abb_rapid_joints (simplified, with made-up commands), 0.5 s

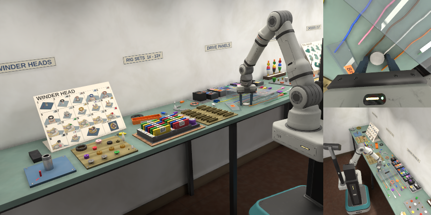R joints 89 22 122 0 37 30, 68 -433 7, 0 0 -100, -88 48 0, 53. Torso joints 383. Base. Camera 1124 906 509, -32 -90 -28, -93 35 -8
MoveAbsJ [88.8,21.5,121.9,-0.2,36.6,29.9], v10, fine, tool0;
g_MoveTo 52.6;
Set_torso [382.6];
Set_base [0.0,0.0,0.0];

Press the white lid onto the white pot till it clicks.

MoveAbsJ [88.8,21.0,121.8,-0.2,37.2,29.9], v10, fine, tool0;
g_MoveTo 32.1;
Set_base [-0.1,0.0,0.0];
